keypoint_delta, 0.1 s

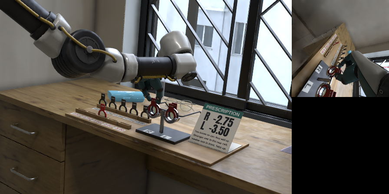R 46 308 1237, 24 90 36, -78 -4 62, 10, tips 15 28 125, 16 61 126, 7 45 63, -10 42 56, -22 42 51. Camera 431, 2 24 97, 100 -8 0

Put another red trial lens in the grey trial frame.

R500480499516501487482499514t499483499i499519499m500498506r501497503l501497503
